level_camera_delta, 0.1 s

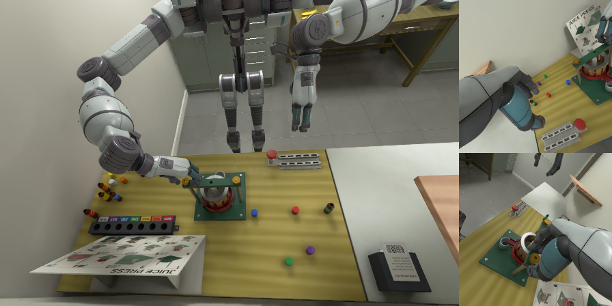R -247 662 340, 0 100 0, 100 0 1, 41, tips 21 27 153, 33 89 154, 9 89 154. L 162 548 494, 0 100 -1, 3 1 100, 59, tips 21 -18 153, 34 -98 155, 9 -98 155. Base. Camera 899, -10 82 56, 99 13 0

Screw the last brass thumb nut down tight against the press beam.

R499499500500500500500t500499500i500500500m500500500 L500500500500500500501t500500500i500500500m500501500 B500500500
